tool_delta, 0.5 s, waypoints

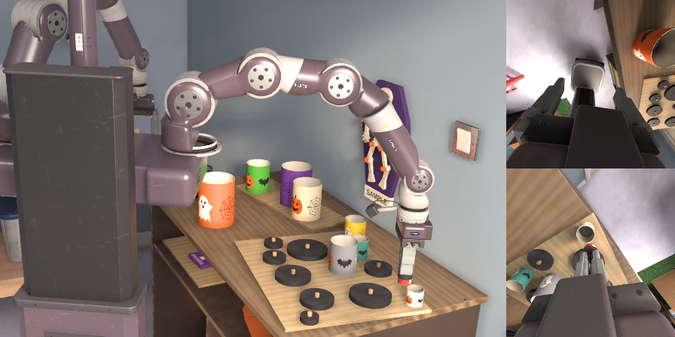R 372 703 1355, 0 100 0, -4 0 -100, 9. L -305 533 1742, 0 100 0, 100 0 -8, 94. Base. Camera 807, 1 33 94, 100 -3 0

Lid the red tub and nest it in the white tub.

R527497500500501500491 L500500500 B500500500
